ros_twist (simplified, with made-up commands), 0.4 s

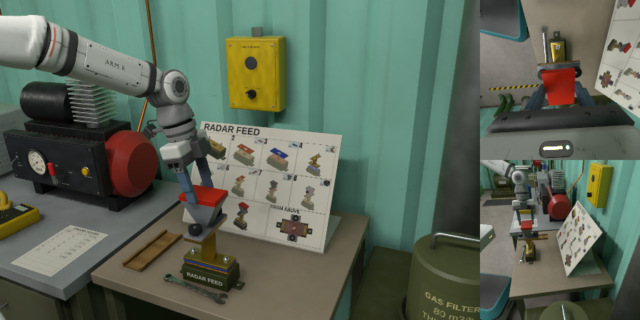R 549 -48 227, 9 -22 -97, 95 32 1, 57. Camera 68 -677 612, 64 67 -38, 71 -71 -5

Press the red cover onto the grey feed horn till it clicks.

twist: {linear: {x: 0.000, y: 0.000, z: 0.000}, angular: {x: 0.00, y: 0.01, z: 0.00}}
gripper: {position: 0.077}
